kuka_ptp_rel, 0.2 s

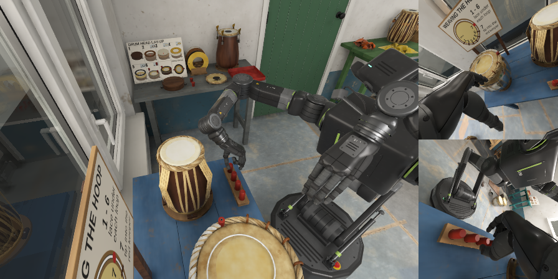R joints 112 66 -101 98 -45 87 58, 439 -272 102, 19 28 -94, -81 58 1, 20, tips 15 22 124, 15 71 125, 6 43 74, -10 40 66, -22 39 59. L joints 140 28 -78 107 94 -102 79, 439 57 370, 0 0 -100, -100 0 0, 96, tips 15 12 123, 21 -106 124, 4 -106 125, -13 -107 122, -28 -104 102. Torso joints 142. Base. Camera 842 185 802, -39 -63 -67, -84 54 -2

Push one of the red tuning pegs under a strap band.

R: PTP_REL {A1 -0.69, A2 0.29, A3 -0.15, A4 0.25, A5 -0.57, A6 -0.82, A7 -0.76}
R: GRIP(20.0)
